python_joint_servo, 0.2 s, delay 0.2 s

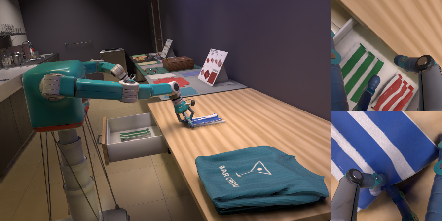R joints 79 14 -72 42 -116 64 47, 661 -79 815, 38 1 -93, -93 -1 -38, 1, tips 0 -9 116, 89 0 115, 0 6 115, -91 0 113. L joints 47 78 -50 137 51 -76 -108, 429 305 907, 53 -1 -85, 85 1 53, 33, tips 0 23 123, 93 0 112, 0 -23 123, -91 0 113. Torso joints 409. Base. Camera 325 -1601 1357, 13 95 -29, 98 -17 -11
right.servo_j([1.372, 0.245, -1.256, 0.730, -2.023, 1.118, 0.813])
right.gripper.move(0.001)
right.move_thumb(0.000, -0.009, 0.116)
right.move_index(0.089, 0.000, 0.115)
right.move_middle(0.000, 0.006, 0.115)
right.move_ring(-0.091, 0.000, 0.113)
left.servo_j([0.812, 1.365, -0.873, 2.384, 0.890, -1.320, -1.879])
left.gripper.move(0.033)
left.move_thumb(0.000, 0.023, 0.123)
left.move_index(0.093, 0.000, 0.112)
left.move_middle(0.000, -0.023, 0.123)
left.move_ring(-0.091, 0.000, 0.113)
torso.move(0.409)
base.move(0.000, 0.000, 0.000)

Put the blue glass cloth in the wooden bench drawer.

right.servo_j([1.353, 0.287, -1.290, 0.838, -2.106, 1.072, 0.918])
right.gripper.move(0.000)
right.move_thumb(0.000, 0.008, 0.107)
right.move_index(0.081, 0.000, 0.120)
right.move_middle(0.000, -0.015, 0.100)
right.move_ring(-0.082, 0.000, 0.119)
left.servo_j([0.813, 1.364, -0.873, 2.383, 0.890, -1.321, -1.879])
left.gripper.move(0.034)
left.move_thumb(0.000, 0.024, 0.123)
left.move_index(0.095, 0.000, 0.109)
left.move_ring(-0.095, 0.000, 0.109)
